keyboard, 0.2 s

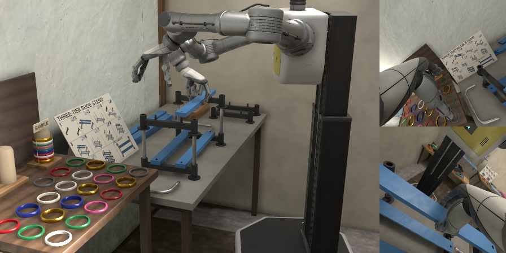R 35 537 2037, -1 100 -3, 95 0 -32, 39, tips 14 23 134, 26 78 135, 7 78 136, -11 46 60. L -128 376 1700, -6 100 2, 95 7 -31, 104, tips 9 10 133, 25 -112 135, 6 -113 135, -11 -113 131. Base. Camera 809, 0 31 95, 100 0 0

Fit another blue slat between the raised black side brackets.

R> f6 s1 x15
